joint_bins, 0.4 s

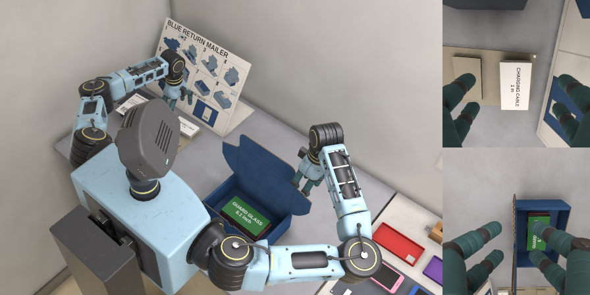R joints 79 50 -67 106 90 -101 -124, 463 -185 273, 1 10 -99, -100 2 0, 30, tips 19 -23 131, 19 23 131, -19 23 131, -19 -23 131. L joints 63 54 -68 64 76 -83 -168, 545 427 102, 1 0 -100, 100 8 0, 87, tips 19 52 131, 19 -52 131, -19 -52 131, -19 52 131. Torso joints 801. Base. Camera -309 -546 1410, 48 43 -77, 66 -75 0

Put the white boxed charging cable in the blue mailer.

128 128 128 128 128 128 128 67 128 128 128 128 128 128 128 128 128 128 128 128 123 122 126 129 125 135 135 176 128 123 128 128 133 128 128 133 128 128 123 128 128 128 128 128
